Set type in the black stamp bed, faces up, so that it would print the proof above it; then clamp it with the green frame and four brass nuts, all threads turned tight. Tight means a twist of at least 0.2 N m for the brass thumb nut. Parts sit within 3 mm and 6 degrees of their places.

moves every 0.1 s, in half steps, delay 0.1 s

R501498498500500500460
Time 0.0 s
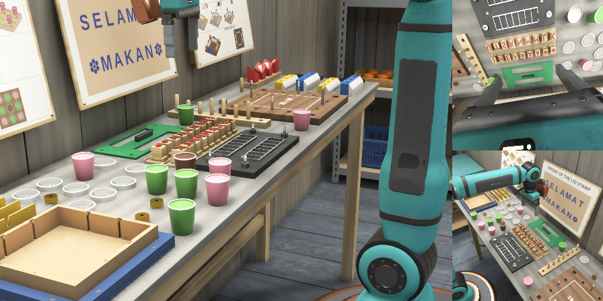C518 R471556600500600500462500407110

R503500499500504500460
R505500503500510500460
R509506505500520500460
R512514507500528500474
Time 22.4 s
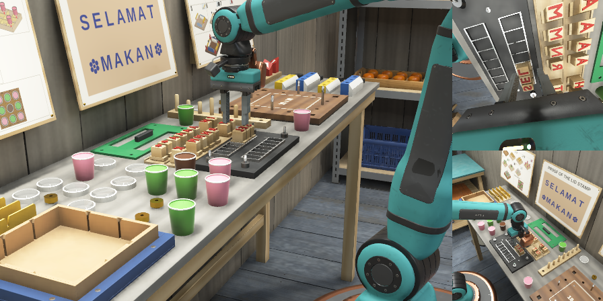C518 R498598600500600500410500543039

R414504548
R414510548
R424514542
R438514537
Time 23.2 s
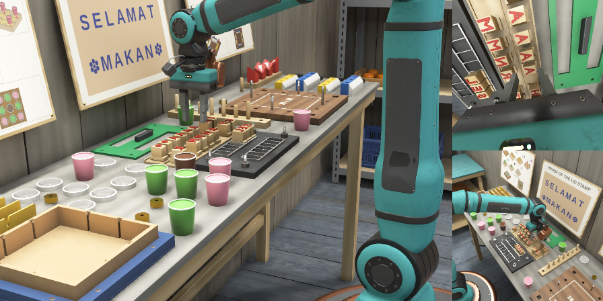C518 R475602613500600500410500543039

hold
hold
R501518498
R501536498
R501544498
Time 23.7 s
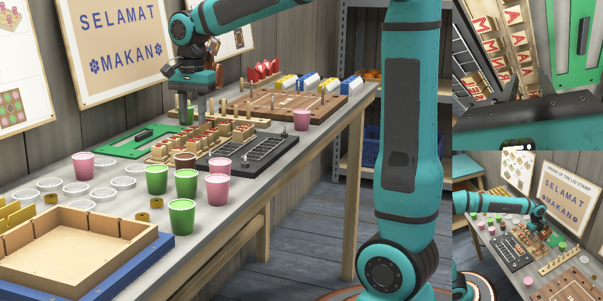C518 R475604613500600500410500543039

R501534498
R501518498
R501506498501502503500
hold
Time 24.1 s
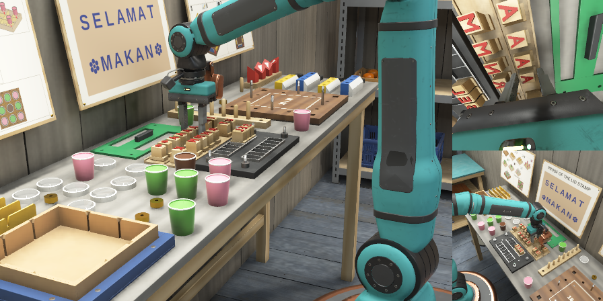C518 R475610613500600500410500543039

R503498499500500500479
R503496499500500500500
hold
hold
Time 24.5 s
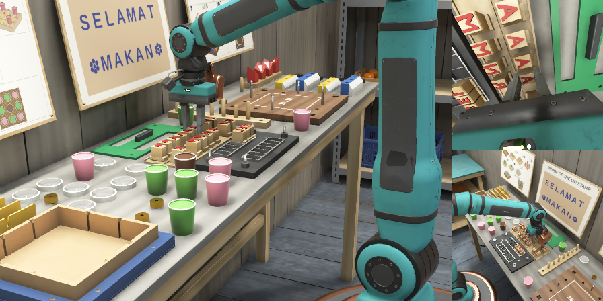C518 R475610614500600500410500544027

R501498498
hold
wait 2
R501484498
R501468498
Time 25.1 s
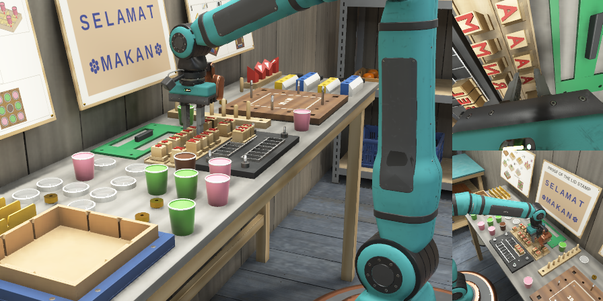C518 R475609613499600500410500544027

R501444498
R505430496
R526434478
R551450457
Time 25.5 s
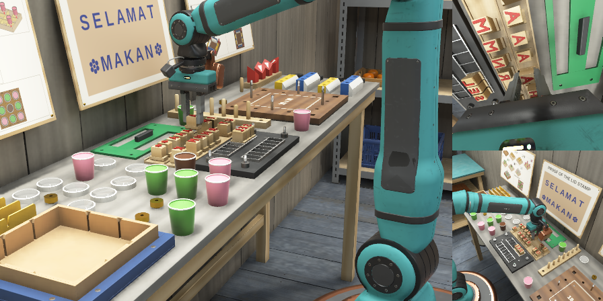C518 R476599613499600500410499544027

R573464438
R585476430
R589484426
R586490427
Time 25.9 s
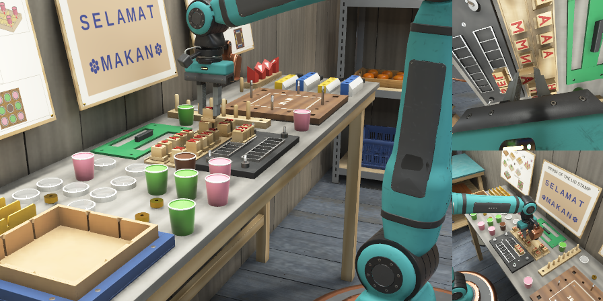C518 R490594601499600500410499544027

R574498436
R558506450
R534514471
R517518486
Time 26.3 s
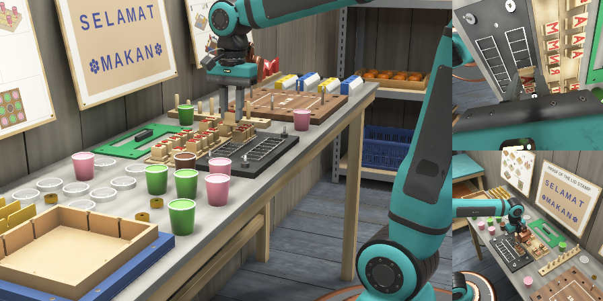C518 R500595592499600500410499544027

R506512497
hold
hold
R501498498
hold
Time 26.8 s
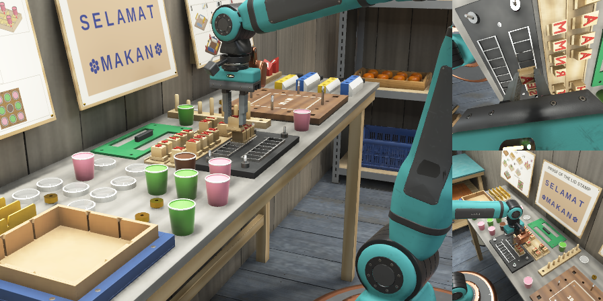C518 R501597592499600500410500544027

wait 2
R502520501
R502540501
R502550501
R501544498
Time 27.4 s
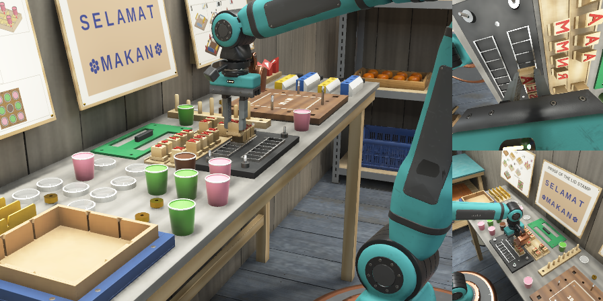C518 R501603592500600500410500544027

R501530498
R501518498500498500512
R503508499
hold
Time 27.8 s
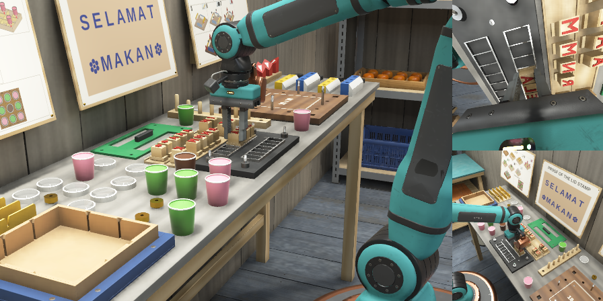C518 R501607592500600500410500543039

hold
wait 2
R501488498
R501476498
R501460498
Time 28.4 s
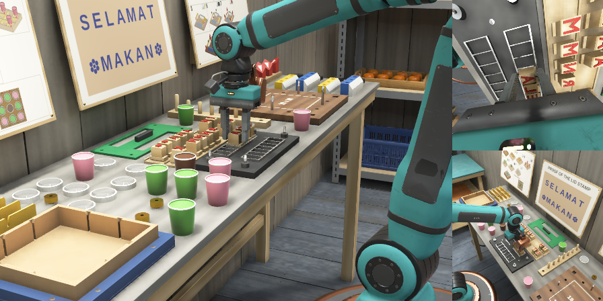C518 R501606592500600500410500543039

R497450501
R475454500
R449466501
R426486502
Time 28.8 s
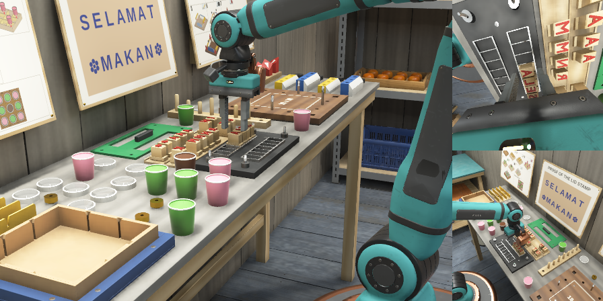C518 R499599592499600500410500543039

R416500503
R423510503
R436516501500502500500
R456518501
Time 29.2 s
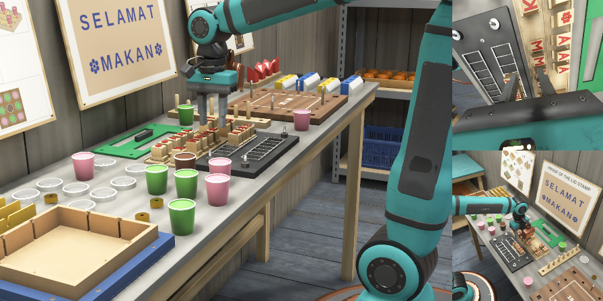C518 R485599592500600500410500543039

R474516502
R488510500
hold
hold
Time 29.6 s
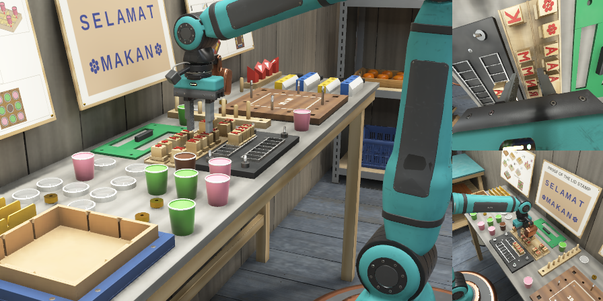C518 R480602593500600500410500544039

hold
R501518498
R501536498
R501544498
R503534499
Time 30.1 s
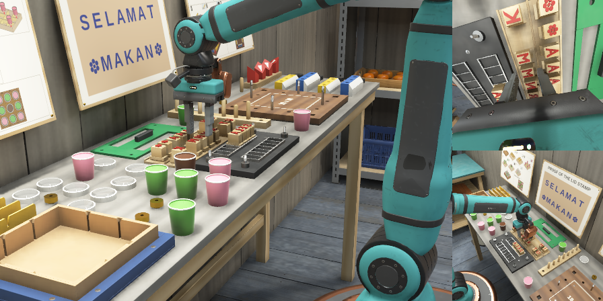C518 R480606593500600500410500544039

R503518499
hold
hold
R501498498502498501479
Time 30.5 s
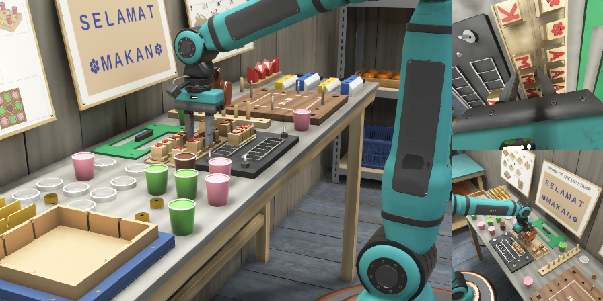C518 R480610593500600500410500544039

hold
R501498498500500500500
hold
R502498501
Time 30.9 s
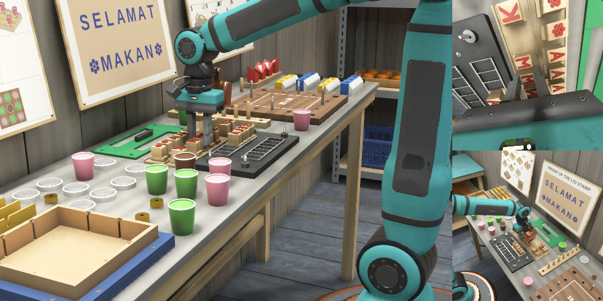C518 R480610592500600500410500543027

hold
hold
hold
R501484498
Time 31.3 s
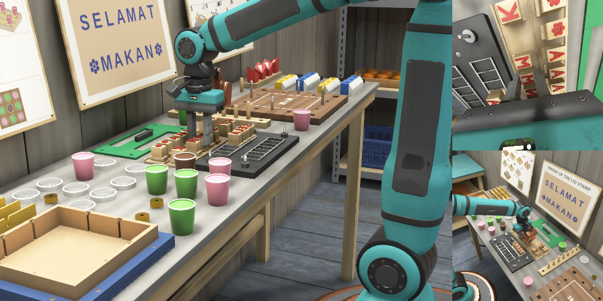C518 R480610593500600500410500544027

R501468498
R501444498
R505430498
R525432491
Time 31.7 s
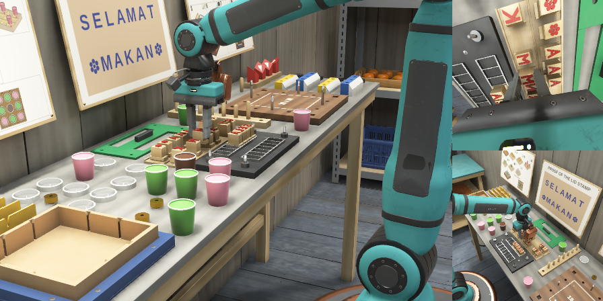C518 R480602593500600500410500544027

R551446483
R574462475
R583476471
R576490474
